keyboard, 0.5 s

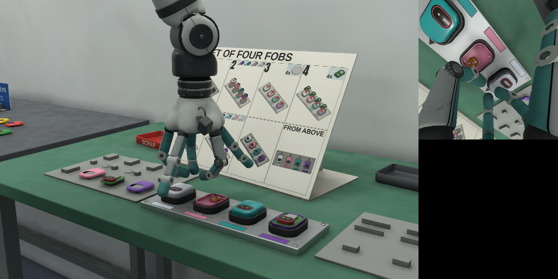R -26 282 844, 0 100 1, -73 -1 68, 21, tips 0 -19 132, 113 -37 129, 11 15 133, -11 15 132, -108 -35 134. Base. Camera 1138, 0 24 97, 100 1 0

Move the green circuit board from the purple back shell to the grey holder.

> d92 s69 e3 little 1 0 1
